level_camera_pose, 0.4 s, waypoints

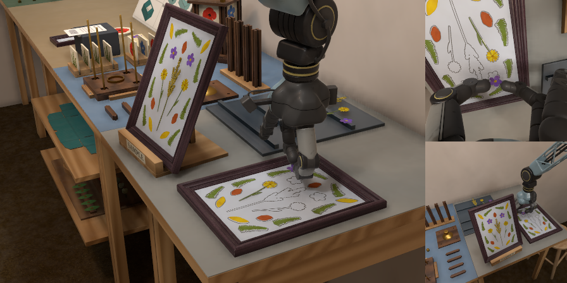R 129 529 972, -2 100 5, -16 -5 99, 19, tips 0 -23 158, 30 119 162, 0 19 160, -30 119 162. Camera 560, -2 44 90, 100 4 0
R532632493498600505484495599019t500500500i500500500m500500500r500500500

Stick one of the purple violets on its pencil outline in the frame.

R532634492498600505484495599016t500501500i500501499m500498500r500502498
